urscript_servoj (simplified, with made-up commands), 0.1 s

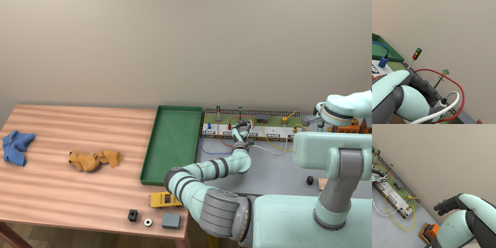R joints 124 52 -90 127 -128 93 -104, 403 -40 327, 0 0 -100, 100 0 0, 81, tips 13 -10 103, 18 89 104, 3 90 105. L joints 44 43 -71 87 121 66 -1, 603 171 74, 79 -59 -17, -60 -80 0, 7, tips 12 -29 104, 17 -50 105, 4 -50 105. Torso joints 275. Camera -347 192 1236, 62 16 -77, 11 -99 -11
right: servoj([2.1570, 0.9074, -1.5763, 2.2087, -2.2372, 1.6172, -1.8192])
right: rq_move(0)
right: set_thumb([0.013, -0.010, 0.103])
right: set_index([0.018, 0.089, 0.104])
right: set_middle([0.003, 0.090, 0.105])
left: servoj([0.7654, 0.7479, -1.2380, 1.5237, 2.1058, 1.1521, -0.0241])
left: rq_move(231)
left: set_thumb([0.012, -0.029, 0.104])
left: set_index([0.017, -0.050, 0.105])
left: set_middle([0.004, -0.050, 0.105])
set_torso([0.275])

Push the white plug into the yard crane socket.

left: servoj([0.7623, 0.7418, -1.2368, 1.5159, 2.0985, 1.1553, -0.0191])
left: rq_move(255)
left: set_thumb([0.014, -0.042, 0.100])
left: set_index([0.017, -0.042, 0.103])
left: set_middle([0.003, -0.045, 0.103])
